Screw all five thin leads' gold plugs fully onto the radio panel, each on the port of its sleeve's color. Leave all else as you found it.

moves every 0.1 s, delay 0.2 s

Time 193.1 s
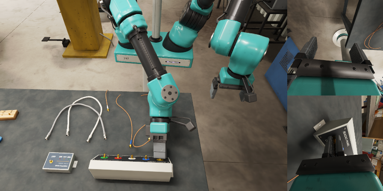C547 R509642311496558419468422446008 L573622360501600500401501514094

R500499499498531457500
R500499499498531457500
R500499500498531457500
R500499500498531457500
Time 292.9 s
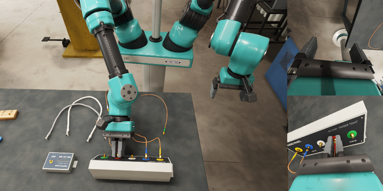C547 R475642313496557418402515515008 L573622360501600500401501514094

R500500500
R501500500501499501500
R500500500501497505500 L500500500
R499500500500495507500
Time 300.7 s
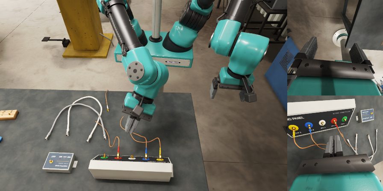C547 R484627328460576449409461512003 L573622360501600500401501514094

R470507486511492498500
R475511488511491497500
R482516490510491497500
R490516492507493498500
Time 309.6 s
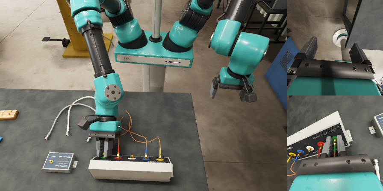C547 R463642313495558419402511513015 L573622360501600500401501514094

R500500500502470542500
R500500500502470542500
R500500500502470542500
R500500500502470542500
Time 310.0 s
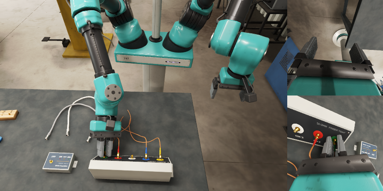C547 R463642313496558419419450469015 L573622360501600500401501514094

R500500500502470542500
R500500500502469542500
R500500500502470542500
R500500500502470543500
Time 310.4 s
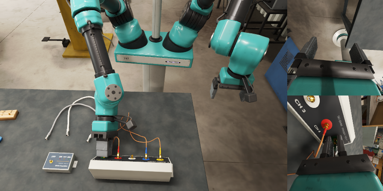C547 R463642313496558419485419443015 L573622360501600500401501514094

R501500500502470542485
R500500500501481527500
R500500500500496505500
R500500500500511484500
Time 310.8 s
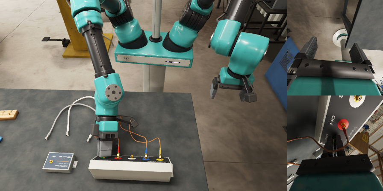C547 R463642313496558418557434451009 L573622360501600500401501514094

R500500500499523467500
R500500500498530459500
R500500500498531458500
R500500500498530457500
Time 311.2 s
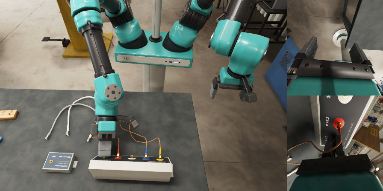C547 R463642313496558419522421443008 L573622360501600500401501514094

R500500500498530457500
R500500500498531458500
R500500500498531458500
R500500500498530457500
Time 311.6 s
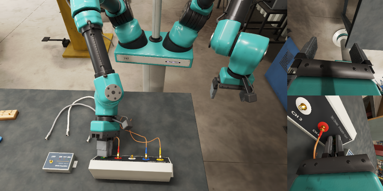C547 R463642313496558419446430453008 L573622360501600500401501514094

R500500500498530458500
R500500500498530458500
R500500500498530458500
R500500500498531457500
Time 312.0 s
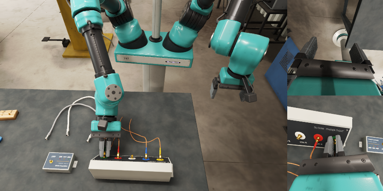C547 R463642313496558419402481492008 L573622360501600500401501514094

R499500500498531457500
R499500500498530457500
R499500500498530458500
R499500500499521471500
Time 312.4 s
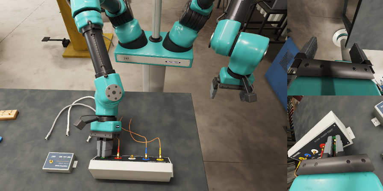C547 R463642313496558418412536530008 L573622360501600500401501514094

R500500500500509488500
hold
hold
R499500500500500500500
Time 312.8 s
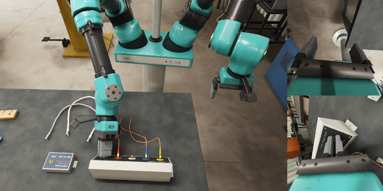C547 R463642313496558419447568551008 L573622360501600500401501514094

R499500500500499502510
R499500500500496506507
R500500500501488516500
R500500500502478530500
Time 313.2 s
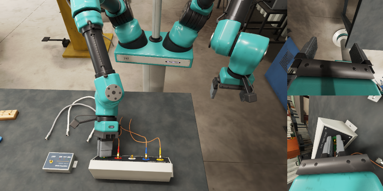C547 R463642313495558418446567551012 L573622360501600500401501514094

R500500500502472539500
R500500500502470542500
R500500500502470543500
R500500500502470542500
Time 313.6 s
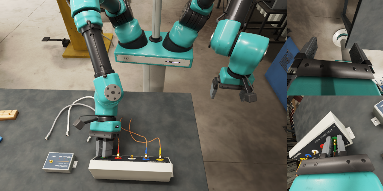C547 R463642313496558419413538531015 L573622360501600500401501514094

R501500500502469542500
R500500500502469543500
R500500500502470542500
R500500500502470542500
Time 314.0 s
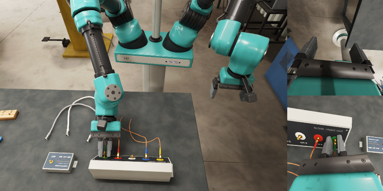C547 R463642313496558419408467481015 L573622360501600500401501514094

R500500500502470543500
R500500500502470542500
R500500500502470542500
R500500500502469543500
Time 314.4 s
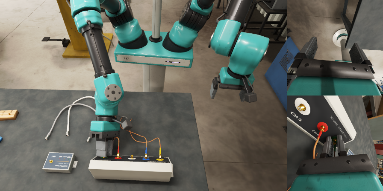C547 R463642313495558419462424448015 L573622360501600500401501514094

R500500500502469543500
R500500500502470542500
R500500500502479530485
R500500500501493509500
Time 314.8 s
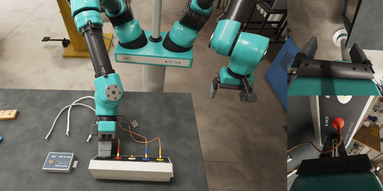C547 R463642313496558418540426446015 L573622360501600500401501514094

R500500500499509488500
R500500500498522470500
R500500500498528460500
R500500500498530458500
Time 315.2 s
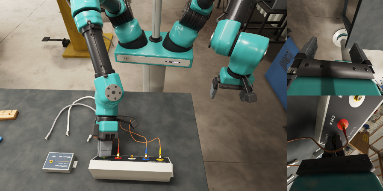C547 R463642313495558418544428446008 L573622360501600500401501514094

R500500500498530458500
R500500500498530458500
R500500500498530458500
R500500500498531457500
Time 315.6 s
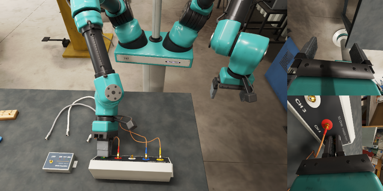C547 R463642313496558419477420444008 L573622360501600500401501514094

R500500500498531457500
R500500500498530457500
R500500500498530458500
R500500500498531458500
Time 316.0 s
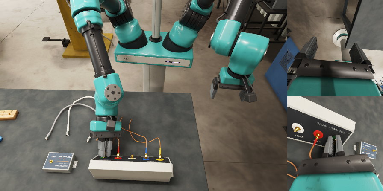C547 R463642313496558419410463478008 L573622360501600500401501514094

R500499500498530458500
R500500500498530458500
R499500500498531458500
R500500500498531458500
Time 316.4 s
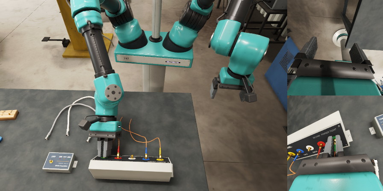C547 R463642313496558419406526523008 L573622360501600500401501514094

R500500500498522469510
R500500500499507490508
R500500500501491512500
R500500500502479530500
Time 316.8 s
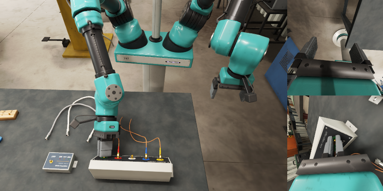C547 R463642313496557418444566550013 L573622360501600500401501514094

R500500500502472540500
R500500500502470542500
R500500500502469542500
R500500500502469543500
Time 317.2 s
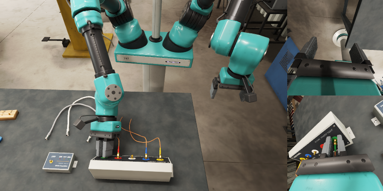C547 R463642313495558419408530526016 L573622360501600500401501514094

R500500500502470543500
R500500500502470542500
R500500500502470542500
R500500500502470543500
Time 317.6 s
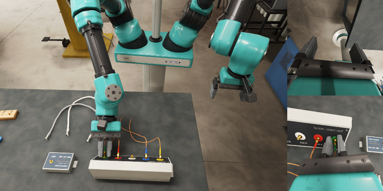C547 R463642313496558419408467481016 L573622360501600500401501514094

R500500500502469543500
R500500500502469542500
R500500500502470542500
R500500500502470542500
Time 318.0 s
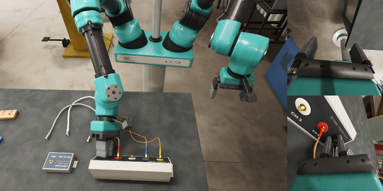C547 R463642313496558418454426450016 L573622360501600500401501514094

R500500500502470542500
R500500500502470543500
R500500500502478531485
R500500500501493510500
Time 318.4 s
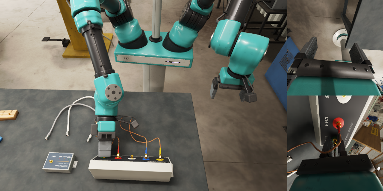C547 R463642313496558418540426446016 L573622360501600500401501514094

R499500500499509488500
R500500500498522470500
R500500500498528460500
R500500500498530458500
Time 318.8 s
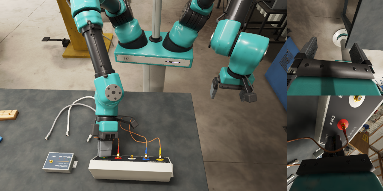C547 R463642313496558418544428447008 L573622360501600500401501514094

R500500500498530457500
R500500500498530457500
R500500500498530458500
R500500500498531458500
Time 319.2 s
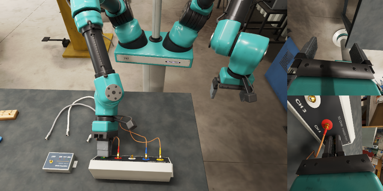C547 R463642313496558418467422446008 L573622360501600500401501514094

R500500500498531458500
R500500500498530457500
R500500500498530457500
R500500500499530458500
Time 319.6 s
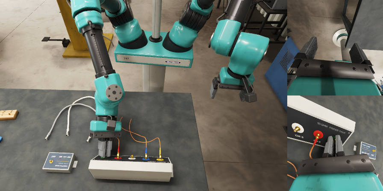C547 R463642313496558418410463479008 L573622360501600500401501514094

R500500500499530458500
R499500500498531458500
R499500500498531458500
R500500500498530457500
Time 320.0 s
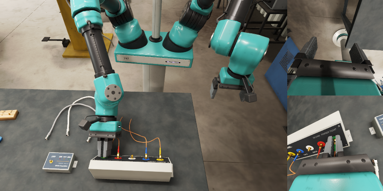C547 R463642313496558419406525523008 L573622360501600500401501514094

R500500500498523467500
R499500500499511484500
R499500500500503496500
hold
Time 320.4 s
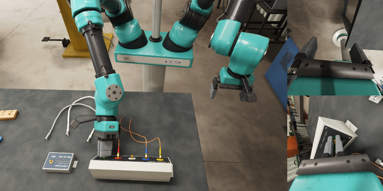C547 R463642313496558418444566549008 L573622360501600500401501514094

hold
R500500500501497504510
R500500500501493511508
R499500500501483524500
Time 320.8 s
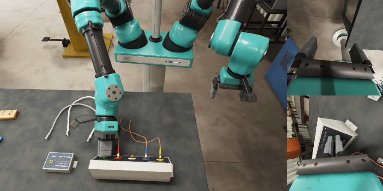C547 R463642313496558418447568551008 L573622360501600500401501514094

R500500501502474536500
R500500500502470541500
R500500500502470542500
R500500500502470542500
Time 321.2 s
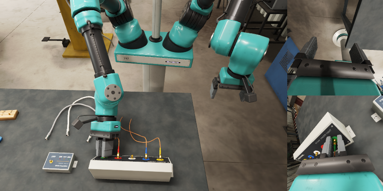C547 R463642313496558419412537531016 L573622360501600500401501514094

R500500500502470542500
R500500500502470542500
R500500500502470543500
R500500500502469543500
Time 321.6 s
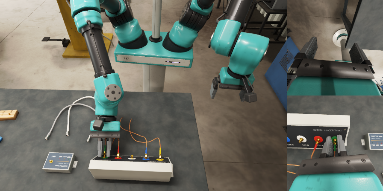C547 R463642313496558419404475487016 L573622360501600500401501514094

R500500500502469543500
R500500500502470542500
R501500500502470542500
R500500500502470542500
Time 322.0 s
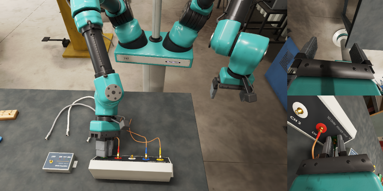C547 R463642313496558418454426451016 L573622360501600500401501514094

R500500500502470542500
R500500500502470542500
R500500500502472539485
hold
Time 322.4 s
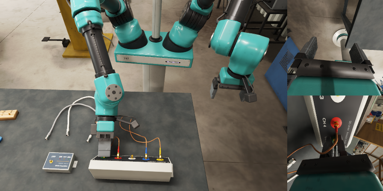C547 R463642313496558418530423444016 L573622360501600500401501514094

R500500500500501499500
R500500500499515479500
R500500500499526464500
R500500500498530458500
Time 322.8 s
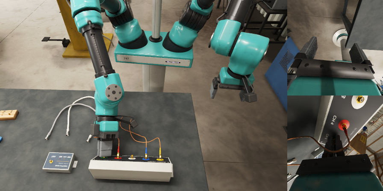C547 R463642313496558418551431449008 L573622360501600500401501514094

R500500500498530458500
R500500500498530458500
R500500500498530457500
R500500500498530457500
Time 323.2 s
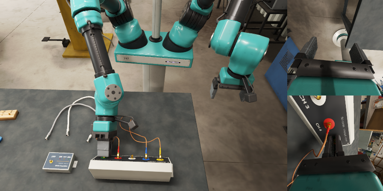C547 R463642313496558419477420444008 L573622360501600500401501514094

R500500500498531458500
R500500500498531458500
R500500500498530458500
R500500500498530457500
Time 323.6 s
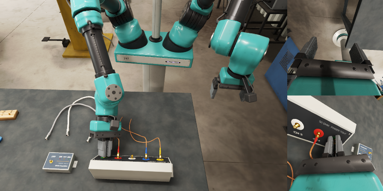C547 R463642313495558418415455473008 L573622360501600500401501514094

R500500500498530457500
R500500500498530458500
R499500500498531458500
R499500500498531457500
